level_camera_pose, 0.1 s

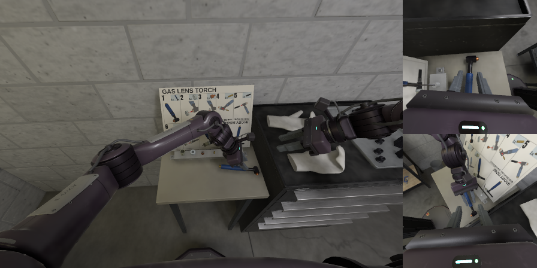R 264 410 319, -60 75 28, 42 0 91, 37. L 183 595 353, 57 82 -6, -12 0 -99, 32. Base. Camera 651, 0 75 66, 100 0 0
R566603330440575528542500591037 L546649338557582494488500401032 B500500500

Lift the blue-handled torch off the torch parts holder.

L547650338557582493488500401032
